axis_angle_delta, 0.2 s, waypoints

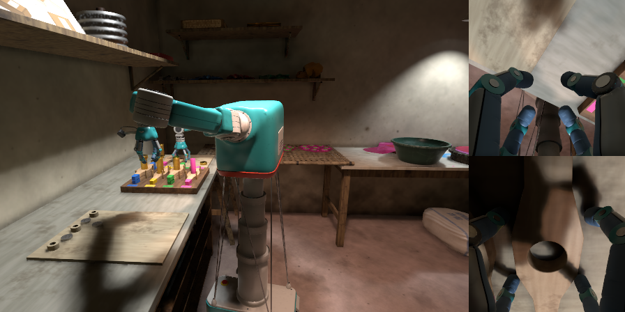R 585 -405 22, 0 1 -100, -83 55 1, 96, tips 0 -55 123, 55 0 123, 0 55 123, -55 0 123. L 343 331 235, 0 -1 -100, 100 -4 0, 42, tips 0 28 123, 27 0 123, 0 -27 123, -27 0 123. Base. Camera -245 1202 499, 26 -93 -25, -96 -27 -1

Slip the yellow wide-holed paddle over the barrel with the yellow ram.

right position: 0.0 0.0 -0.1; rotation: 0.00 -1.00 0.02 0.4; gripper: 9.7; thumb: 0.0 0.0 0.0; index: 0.0 0.0 0.0; middle: 0.0 0.0 0.0; ring: 0.0 0.0 0.0
left position: 0.0 0.0 0.0; gripper: 4.2; thumb: 0.0 0.0 0.0; index: 0.0 0.0 0.0; middle: 0.0 0.0 0.0; ring: 0.0 0.0 0.0
base: 0.0 0.0 0.0
